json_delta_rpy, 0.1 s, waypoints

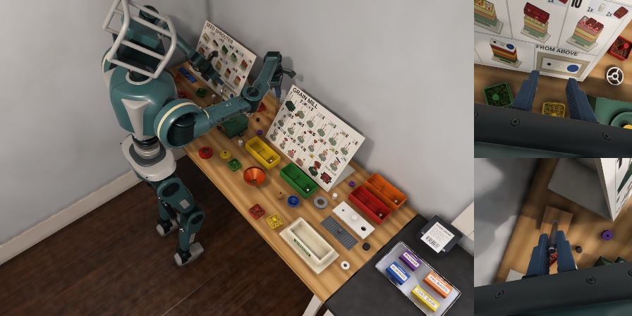R 644 -118 168, 13 -16 -98, -78 -63 0, 10. L 490 170 144, 52 -1 -85, -2 -100 0, 39. Base. Camera -331 -1024 1371, 38 48 -79, 78 -62 0

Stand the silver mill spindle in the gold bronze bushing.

{"right": {"position": {"x": 0.0, "y": 0.0, "z": 11.0}, "grip": 0.00}, "left": {"position": {"x": -0.1, "y": -0.4, "z": -0.1}, "rotation": {"roll": 0.0, "pitch": -0.2, "yaw": 0.2}}, "base": {"forward": 0.0, "left": -0.1, "turn_left": 0.0}}
